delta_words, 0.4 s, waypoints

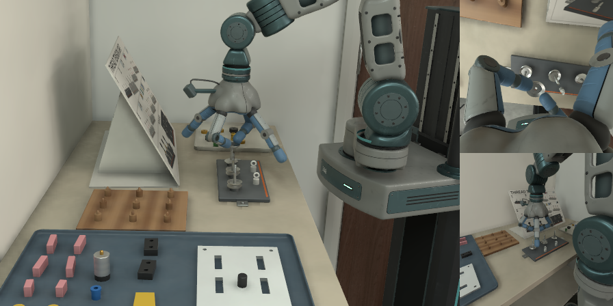R 20 414 1249, -2 100 0, 56 1 83, 23, tips 0 -21 127, 124 0 138, 0 21 127, -124 0 138. Base. Camera 504, 1 32 95, 100 -4 0

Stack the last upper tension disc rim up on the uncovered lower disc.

R right 3 down 5 away 123 ccw 1 tipright 1 close 15t500504497i502500498m500495496r500500500 B500500500
